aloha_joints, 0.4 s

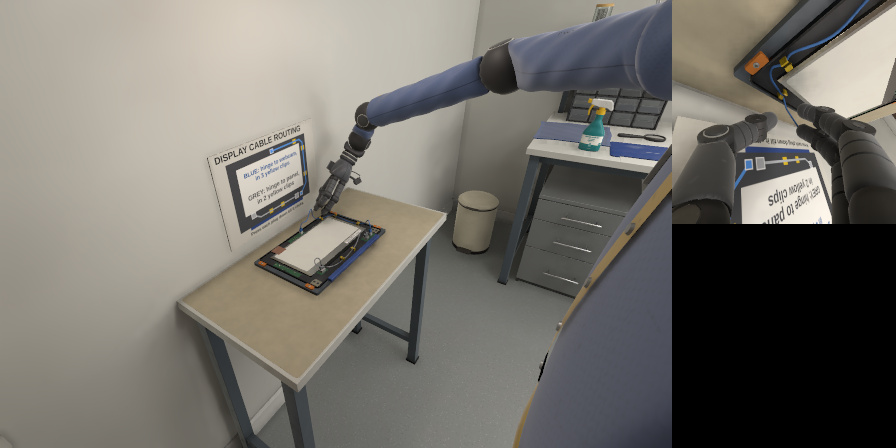R joints 78 43 -104 54 -43 41 -31, 975 -382 885, 15 65 -75, -83 49 26, 25, tips 0 -20 176, 15 26 178, -15 28 178. Torso joints 829. Base. Camera 164 330 1468, 61 -59 -52, -72 -70 -5
[1.369, 0.743, -1.820, 0.941, -0.754, 0.721, -0.533, 0.16, 0.000, -0.020, 0.176, 0.015, 0.026, 0.178, -0.015, 0.028, 0.178, 0.829, 0.000, 0.000, 0.000]

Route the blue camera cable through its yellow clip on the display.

[1.356, 0.781, -1.777, 1.014, -0.739, 0.619, -0.471, 0.16, 0.000, -0.020, 0.176, 0.015, 0.026, 0.178, -0.015, 0.025, 0.178, 0.829, 0.000, 0.000, 0.000]
